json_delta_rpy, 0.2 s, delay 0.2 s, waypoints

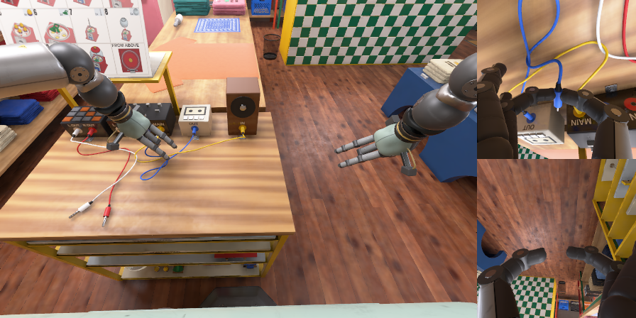R 503 -417 100, 31 -12 -94, 1 99 -12, 25, tips 0 -22 128, 23 102 129, 0 20 131, -23 102 129. L 599 279 69, 19 -16 -97, 46 88 -6, 4, tips 0 14 129, 23 -75 146, 0 -8 131, -23 -74 146. Base. Camera 131 -2 542, 64 -1 -77, -2 -100 0

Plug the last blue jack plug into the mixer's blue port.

{"right": {"position": {"x": 0.5, "y": 0.1, "z": -0.2}, "thumb": {"thumb_x": 0.0, "thumb_y": -0.5, "thumb_z": 0.4}, "index": {"index_x": 0.0, "index_y": -0.3, "index_z": 0.1}, "middle": {"middle_x": 0.0, "middle_y": 0.3, "middle_z": -0.3}, "ring": {"ring_x": 0.0, "ring_y": 0.1, "ring_z": -0.1}}, "left": {"position": {"x": 41.1, "y": 49.1, "z": -30.0}, "rotation": {"roll": -10.5, "pitch": 10.4, "yaw": 17.2}, "grip": 0.00, "thumb": {"thumb_x": 0.0, "thumb_y": -15.9, "thumb_z": -10.9}, "index": {"index_x": 0.0, "index_y": -2.3, "index_z": -0.7}, "middle": {"middle_x": 0.0, "middle_y": 24.0, "middle_z": -18.0}, "ring": {"ring_x": 0.0, "ring_y": -2.0, "ring_z": -1.0}}, "base": {"forward": -0.1, "left": 0.9, "turn_left": 0.0}}
